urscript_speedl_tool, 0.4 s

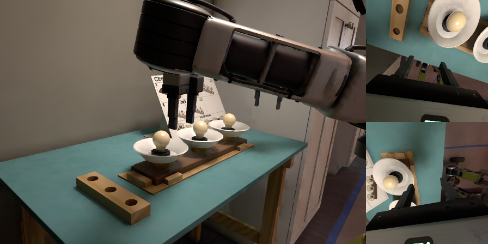R 319 170 970, 0 100 0, 86 0 -51, 66. L 7 167 645, 0 100 0, 55 0 84, 66. Base. Camera 367, 1 25 97, 100 -6 0

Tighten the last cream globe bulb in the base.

speedl(in_tool([0.000, 0.000, 0.000, 0.00, 0.00, 0.00]), a=5) # right
rq_move(102) # right
speedl(in_tool([-0.039, -0.114, 0.000, 0.00, 0.00, 0.00]), a=5) # left
rq_move(102) # left
set_base([0.000, 0.000, 0.000])
